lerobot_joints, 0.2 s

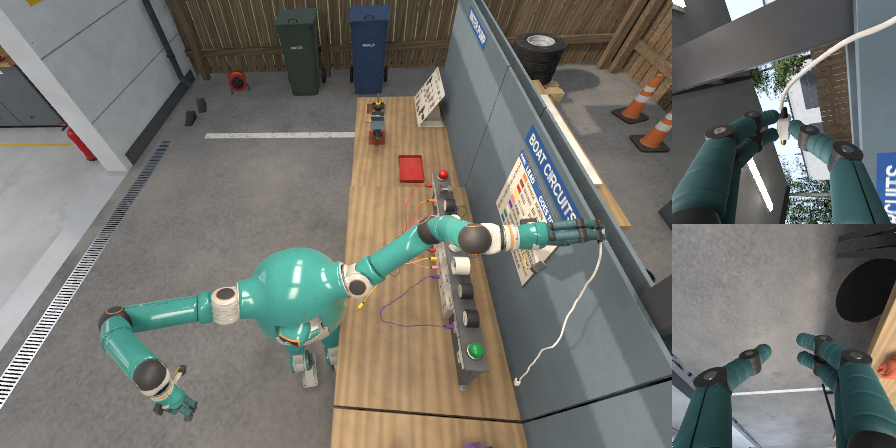R joints 125 109 -80 126 110 -100 -27, 341 -369 1155, 21 -9 -97, 33 94 -2, 28, tips 0 -23 145, 12 22 147, -12 22 147. L joints 48 128 7 80 34 -77 28, 277 703 1628, 30 93 19, -24 27 -93, 9, tips 0 13 145, 12 -13 146, -12 -13 146. Torso joints 467. Base. Camera 572 131 2197, -62 6 -78, 18 98 -7
{"right_j1.pos": 124.5, "right_j2.pos": 108.8, "right_j3.pos": -80.2, "right_j4.pos": 125.6, "right_j5.pos": 110.1, "right_j6.pos": -99.8, "right_j7.pos": -26.7, "right_grip.pos": 22, "right_thumb_x.pos": 0.0, "right_thumb_y.pos": -22.8, "right_thumb_z.pos": 145.3, "right_index_x.pos": 11.5, "right_index_y.pos": 21.7, "right_index_z.pos": 146.7, "right_middle_x.pos": -11.5, "right_middle_y.pos": 22.5, "right_middle_z.pos": 147.1, "left_j1.pos": 48.2, "left_j2.pos": 127.7, "left_j3.pos": 7.0, "left_j4.pos": 80.1, "left_j5.pos": 34.3, "left_j6.pos": -77.5, "left_j7.pos": 27.6, "left_grip.pos": 7, "left_thumb_x.pos": 0.0, "left_thumb_y.pos": 12.7, "left_thumb_z.pos": 144.7, "left_index_x.pos": 11.5, "left_index_y.pos": -13.3, "left_index_z.pos": 145.8, "left_middle_x.pos": -11.5, "left_middle_y.pos": -12.7, "left_middle_z.pos": 146.1, "t1.pos": 466.7, "forward.pos": 0.0, "left.pos": 0.0, "turn_left.pos": 0.0}

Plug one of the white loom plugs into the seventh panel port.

{"right_j1.pos": 124.5, "right_j2.pos": 108.8, "right_j3.pos": -80.2, "right_j4.pos": 125.5, "right_j5.pos": 110.1, "right_j6.pos": -99.7, "right_j7.pos": -26.8, "right_grip.pos": 22, "right_thumb_x.pos": 0.0, "right_thumb_y.pos": -22.0, "right_thumb_z.pos": 145.5, "right_index_x.pos": 11.5, "right_index_y.pos": 21.6, "right_index_z.pos": 146.7, "right_middle_x.pos": -11.5, "right_middle_y.pos": 22.6, "right_middle_z.pos": 147.0, "left_j1.pos": 38.1, "left_j2.pos": 131.0, "left_j3.pos": 11.7, "left_j4.pos": 72.2, "left_j5.pos": 28.8, "left_j6.pos": -61.8, "left_j7.pos": 32.2, "left_grip.pos": 0, "left_thumb_x.pos": 0.0, "left_thumb_y.pos": -14.1, "left_thumb_z.pos": 129.8, "left_index_x.pos": 11.5, "left_index_y.pos": 6.9, "left_index_z.pos": 136.5, "left_middle_x.pos": -11.5, "left_middle_y.pos": 8.6, "left_middle_z.pos": 135.7, "t1.pos": 466.7, "forward.pos": 0.0, "left.pos": 0.0, "turn_left.pos": 0.0}
